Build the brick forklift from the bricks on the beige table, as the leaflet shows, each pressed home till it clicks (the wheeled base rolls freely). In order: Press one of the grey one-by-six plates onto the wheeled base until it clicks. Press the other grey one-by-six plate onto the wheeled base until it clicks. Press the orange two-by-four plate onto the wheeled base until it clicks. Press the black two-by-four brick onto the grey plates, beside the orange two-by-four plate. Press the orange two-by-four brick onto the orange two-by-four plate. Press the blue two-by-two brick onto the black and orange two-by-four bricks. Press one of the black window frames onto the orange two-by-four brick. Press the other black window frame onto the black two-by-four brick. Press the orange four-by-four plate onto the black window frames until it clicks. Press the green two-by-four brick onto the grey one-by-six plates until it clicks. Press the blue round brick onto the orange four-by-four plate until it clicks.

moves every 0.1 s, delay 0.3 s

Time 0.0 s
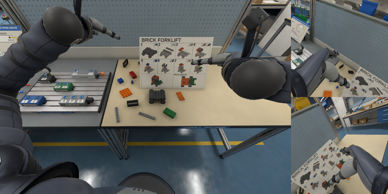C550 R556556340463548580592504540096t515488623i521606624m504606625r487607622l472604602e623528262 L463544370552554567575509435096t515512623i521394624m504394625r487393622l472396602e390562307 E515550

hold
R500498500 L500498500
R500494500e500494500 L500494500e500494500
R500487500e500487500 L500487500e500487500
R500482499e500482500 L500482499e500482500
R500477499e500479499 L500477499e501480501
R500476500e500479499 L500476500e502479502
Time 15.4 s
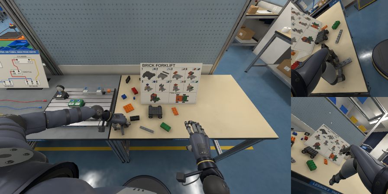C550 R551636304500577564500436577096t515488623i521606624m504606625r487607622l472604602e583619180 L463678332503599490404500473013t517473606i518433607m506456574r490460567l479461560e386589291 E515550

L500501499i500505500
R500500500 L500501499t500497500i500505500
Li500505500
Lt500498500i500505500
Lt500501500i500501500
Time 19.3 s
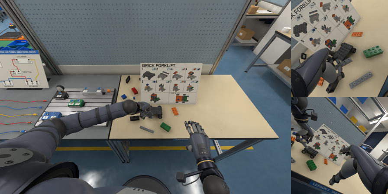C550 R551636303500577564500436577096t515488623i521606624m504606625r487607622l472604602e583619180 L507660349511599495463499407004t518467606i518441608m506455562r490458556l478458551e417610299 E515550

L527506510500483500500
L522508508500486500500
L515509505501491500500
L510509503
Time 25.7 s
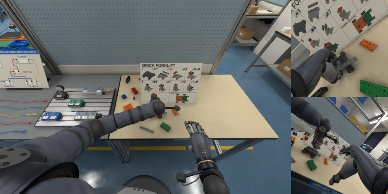C550 R551636303500577564500436577096t515488623i521606624m504606625r487607622l472604602e583619180 L521666356500600500496500400000t517461606i519449608m507456572r490460563l479461557e444616301 E515550

L499510500t501492496i501507496
L499509499t503486492i503512492m500500498r500499498l500500499
Lt503483490i503514490m500500497r500500497l500499498
Lt503484491i501514491m500500497r499500497
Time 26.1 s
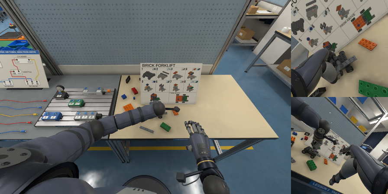C550 R551636304500577564500436577096t515488623i521606624m504606625r487607622l472604602e583619180 L521668357500600500496500400000t517460605i520450607m507456569r490459561l479460556e445616301 E515550

Lm500500497r499499497l500499498
Li503514491m500499498l500499498
Lm500499498r500499498l500499498
Lr500499499
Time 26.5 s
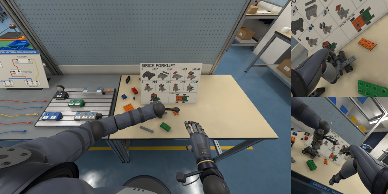C550 R551636304500577564500436577096t515488623i521606624m504606625r487607622l472604602e583619180 L522668357501600501495501400000t516460605i520450606m507456566r490459558l478459553e445616301 E515550

hold
hold
L498499500t503487492i502511492l501501500
L497490499499501501500t502497499i500499498m500499503r500502504l501502502
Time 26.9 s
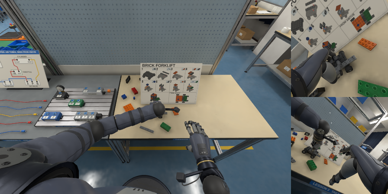C550 R551636304500577564500436577096t515488623i521606624m504606625r487607622l472604602e583619180 L522668357501600501495501400000t516460605i520450606m507455563r490457556l478458551e445616301 E515550

L494482493500503499500t501510501i498486501m500500506r500503508l501502506
L488481484500506498500t500515501i498483502m500503509r500501505l501502507
L479489472499510497500t500514503i498485502m500501505r500500503l500501505e460499493
L473498463499513496500t500507500i499493500m499500505r500500502e449499487
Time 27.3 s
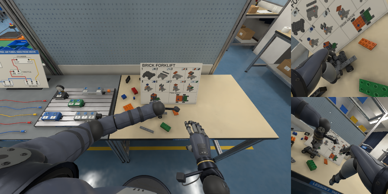C550 R551636303500577564500436577096t515488623i521606624m504606625r487607622l472604602e582619179 L520664355501600500493500400000t517461605i519446606m507455566r490459560l479460554e442616300 E515550

L471507461499514496500t500502500r500501503l500500501e449498482
L474512464499513496500m500500502r500500502e454495480
L479515471498512496500i500501500
L485517478498510497500r500500501
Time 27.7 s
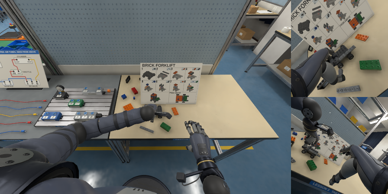C550 R551635303500577564500436577096t515488623i521606624m504606625r487607622l472604602e583619180 L509663338506600499473500404015t517474606i517431608m506456574r490460565l478461559e423616295 E515550

L491516487499506498500
L496513494
L498508498t500499500
hold
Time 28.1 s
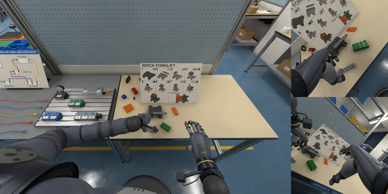C550 R551636303500577564500436577096t515488623i521606624m504606625r487607622l472604602e583619180 L503670330510599496462500408015t517474606i517432608m506457574r490460566l478461559e410614289 E515550

hold
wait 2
L500506501
L500511501
L500514500
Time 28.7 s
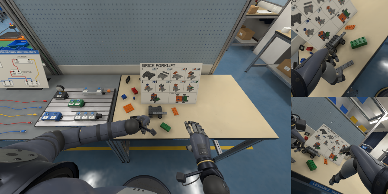C550 R551636303500577564500436577096t515488623i521606624m504606625r487607622l472604602e583619180 L503671330510599496462500408014t517474606i517432608m506457574r490460566l478461559e410614288 E515550

L500514500
L500512499
L500508500
L500504500
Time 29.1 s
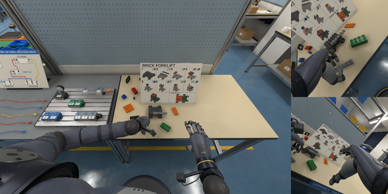C550 R551636303500577564500436577096t515488623i521606624m504606625r487607622l472604602e583619180 L502676330510599496462500407014t517474606i517432608m506457574r490460566l478461559e411616287 E515550

hold
hold
L499501500
Lt500498500i500503500m500500499r500500499
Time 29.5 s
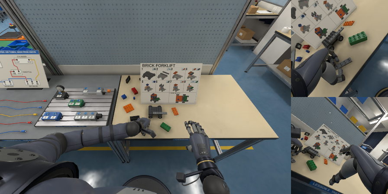C550 R551636304500577564500436577096t515488623i521606624m504606625r487607622l472604602e583619180 L503679330510599496462500408014t517474606i517432607m506457574r490460566l478461559e412616286 E515550

L500500500t501495499i501505499m500500497r500500497l501500497
Lt501494498i501506498
Lt501494498i501505498m500500497r500500497
Lt500496499m500500497r500500497l501499498
Lt500502502i500501502m500500503r500500503l500500503
Lt500504502i500499502
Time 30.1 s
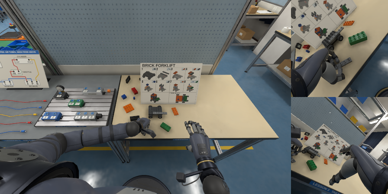C550 R551636303500577564500436577096t515488623i521606624m504606625r487607622l472604602e583619180 L503679330510599496462500407005t518468604i518438606m506457571r490460563l479461557e411616286 E515550

Lt500501500i500501500m500500502r500499502l500500502
Lt500495498i500506498m500500497r500500497l500500497
Lt500494498r500500497l501500497
Lt500500501i500499501m500500502r500500502l500500502
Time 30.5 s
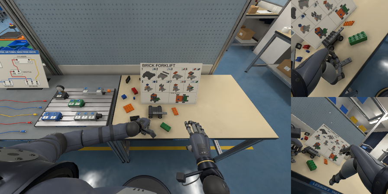C550 R551636303500577564500436577096t515488623i521606624m504606625r487607622l472604602e583619180 L503678330510599496462500407007t518469606i518438607m506457573r490460565l479461559e411616286 E515550

Lt500499500i500501500r500500502l500500502
Lt500496499i500503499m500499500r500499499l500499500
Lt500495498i501505498m500500497r500500497l501500497
L500497500m500500497r500500497l501500497
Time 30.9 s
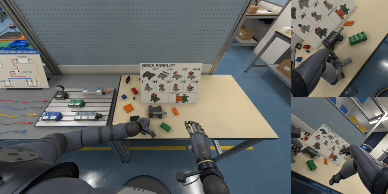C550 R551636303500577564500436577096t515488623i521606624m504606625r487607622l472604602e583619180 L503678330510599496462500407004t518468606i518440607m507457573r490460565l479461559e411616286 E515550

L500494500t500494498i501506497m500500497r500500497
L500491501m500500497r500500497l500500498
L500490501m500500497r500500497l500500498
L500487501m500500497l500499498
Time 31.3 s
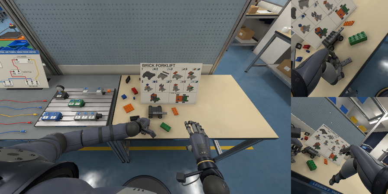C550 R551636303500577564500436577096t515488623i521606624m504606625r487607622l472604602e583619180 L502678330510599496462500407003t518467606i518440607m507457570r490460562l479461556e411616286 E515550

L502482502500499500500m500500497r500499498l500499498e499495508
L507478510500496500500
L513476520500492500500t501494497m500499498r499499498l500499498
L519478530500490500500
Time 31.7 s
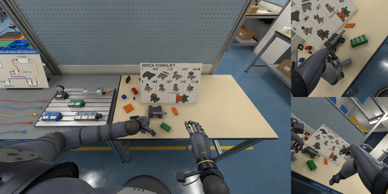C550 R551636303500577564500436577096t515488623i521606624m504606625r487607622l472604602e583619180 L503671331510599496463500407003t518467606i518440607m507456565r490460558l479460553e410614288 E515550

L523483538500489500500
L526489541500489500500m500499499r500498499e540501521
L526494542500489500500e542498520
L525499540501489500500e542497516
